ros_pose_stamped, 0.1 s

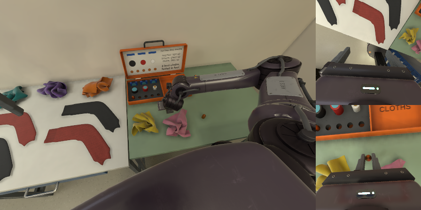R 468 -250 54, 49 -12 -86, -26 -97 0, 19. L 428 280 377, 0 0 -100, 2 -100 0, 110. Base. Head -26 54. Camera 121 -32 639, 52 -25 -81, -43 -90 0
right_pose: {position: {x: 0.4676, y: -0.2502, z: 0.0542}, orientation: {x: 0.958, y: -0.125, z: 0.258, w: 0.031}}
right_gripper: {position: 0.0191}
left_pose: {position: {x: 0.4282, y: 0.2803, z: 0.3766}, orientation: {x: 1.000, y: 0.010, z: -0.002, w: 0.002}}
left_gripper: {position: 0.1100}
base: {forward: 0.0000, left: 0.0000, turn_left: 0.000}
head: {pan: -0.449, tilt: 0.949}

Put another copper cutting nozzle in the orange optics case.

right_pose: {position: {x: 0.4790, y: -0.2423, z: 0.0836}, orientation: {x: 0.958, y: -0.125, z: 0.258, w: 0.031}}
right_gripper: {position: 0.0166}
left_pose: {position: {x: 0.4275, y: 0.2802, z: 0.3768}, orientation: {x: 1.000, y: 0.010, z: -0.002, w: 0.002}}
base: {forward: 0.0001, left: 0.0000, turn_left: 0.000}
